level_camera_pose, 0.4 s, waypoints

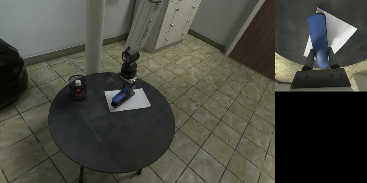R 58 542 590, 7 100 -6, -76 9 64, 36. Camera 620, 14 66 73, 98 -21 0
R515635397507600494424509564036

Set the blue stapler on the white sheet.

R517642403507600495423509563000
